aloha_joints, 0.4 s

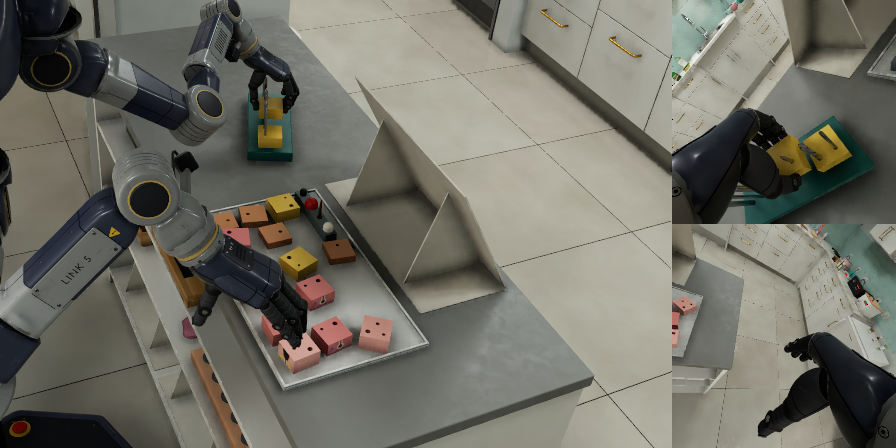R joints 71 90 -47 97 79 -98 20, 468 -363 361, 0 0 -100, 100 0 0, 96, tips 15 -12 123, 21 106 124, 4 106 125, -13 107 122, -28 104 102. L joints 24 61 65 70 -16 -93 -76, 456 580 89, 1 -1 -100, -100 -5 -1, 47, tips 15 -15 125, 21 -77 125, 4 -78 125, -13 -77 122, -28 -74 109. Torso joints 613. Base. Camera 505 -1142 1151, 6 78 -63, 100 0 9
[0.416, 1.058, 1.130, 1.228, -0.283, -1.629, -1.330, 0.49, 0.015, -0.015, 0.125, 0.021, -0.077, 0.125, 0.004, -0.078, 0.125, -0.013, -0.077, 0.122, -0.028, -0.074, 0.109, 1.243, 1.566, -0.827, 1.685, 1.386, -1.713, 0.353, 1.00, 0.015, -0.012, 0.123, 0.021, 0.106, 0.124, 0.004, 0.106, 0.125, -0.013, 0.107, 0.122, -0.028, 0.104, 0.102, 0.613, 0.000, 0.000, 0.000]

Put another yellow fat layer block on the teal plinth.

[0.411, 1.001, 1.179, 1.182, -0.252, -1.539, -1.370, 0.33, 0.015, -0.030, 0.123, 0.021, -0.070, 0.124, 0.004, -0.073, 0.124, -0.013, -0.074, 0.122, -0.028, -0.074, 0.109, 1.242, 1.568, -0.826, 1.684, 1.387, -1.714, 0.352, 1.00, 0.015, -0.012, 0.123, 0.021, 0.106, 0.124, 0.004, 0.106, 0.125, -0.013, 0.107, 0.122, -0.028, 0.104, 0.102, 0.613, 0.000, 0.000, 0.000]
